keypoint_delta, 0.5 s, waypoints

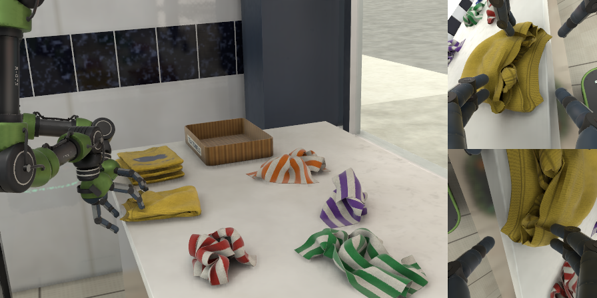R -295 625 1409, 62 78 8, 75 -62 23, 77, tips 0 -48 145, 12 46 147, -12 47 147. L -308 625 1526, 63 55 -54, -75 61 -24, 93, tips 0 56 146, 12 -54 147, -12 -54 147. Base. Camera 644, -2 30 95, 100 5 0

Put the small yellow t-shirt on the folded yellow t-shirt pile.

R501518500495503498502498501t500500500i500500500 L500518500496503499503498501t500500500i500500500m500500500
